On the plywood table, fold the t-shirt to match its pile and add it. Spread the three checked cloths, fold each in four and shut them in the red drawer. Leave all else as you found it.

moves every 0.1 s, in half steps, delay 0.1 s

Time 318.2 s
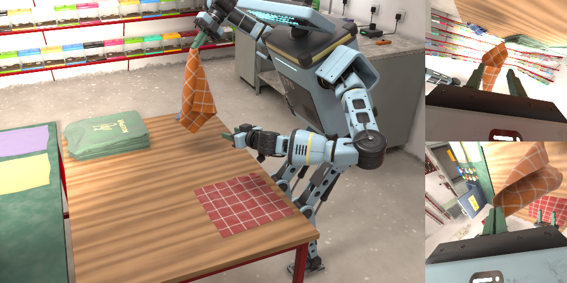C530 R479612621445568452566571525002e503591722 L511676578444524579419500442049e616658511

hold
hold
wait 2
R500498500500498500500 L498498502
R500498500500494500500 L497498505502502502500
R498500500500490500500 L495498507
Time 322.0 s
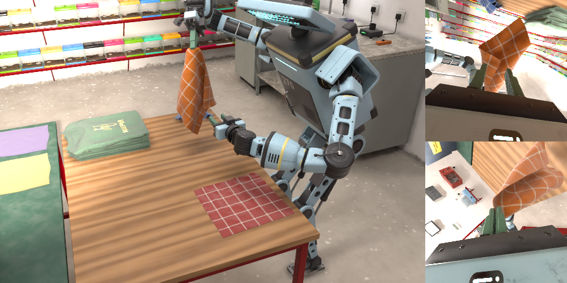C530 R479612621495568427530571564002e497608728 L500669595457500590410500457040e597674522

hold
hold
hold
hold
hold
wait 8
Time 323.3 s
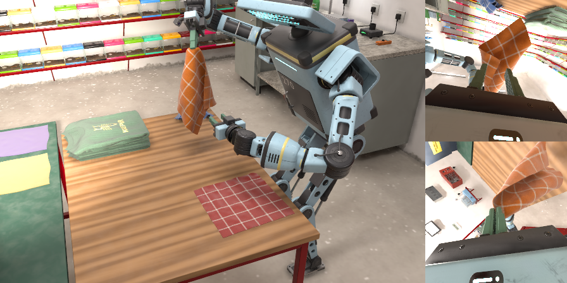C530 R479612621495568427530571564002e497608728 L500669595457500590410500457040e597674522

hold
hold
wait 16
L497498505502506500500
L491498508502514500500
R500500500 L483498509502522502500
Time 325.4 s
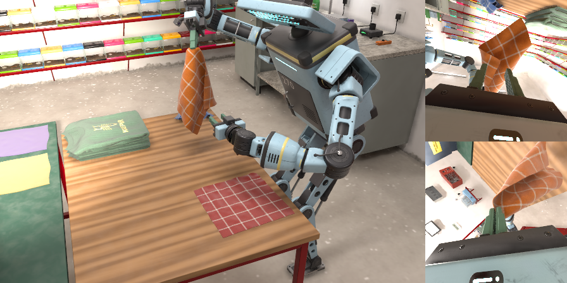C530 R479611621495568427530571564002e497608728 L499669595460500592408500460040e594675523

L480498512502526502497
L480496513504530499500
L480496513504532499500e428506542
L478496514502532500500
L478498514502532500500
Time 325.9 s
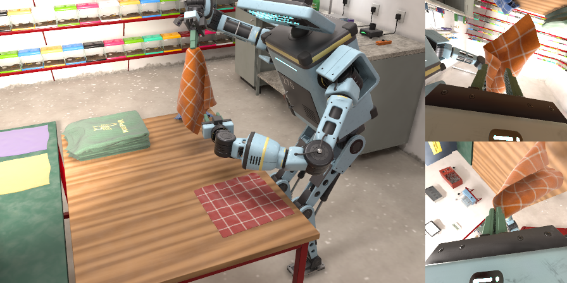C530 R479612621495568427530570564002e497608728 L494668598486497599401501486037e576676533

L478496512502532502500
L478496512502532502500e423484563
L480496512502530500497e424476567
L482498511504528499500
L485496507502522500500
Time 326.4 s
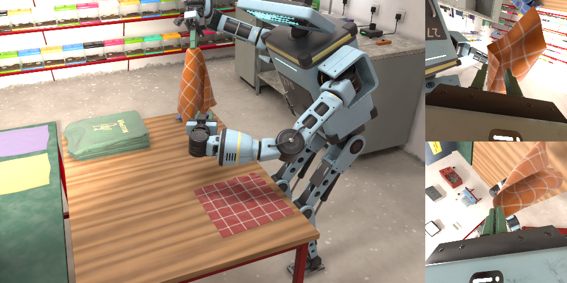C530 R479611621495568427530571564002e497608728 L488667602515494599401500515034e555669550

L491498506500516500500
L494498503500508500500
L498500500
hold
hold
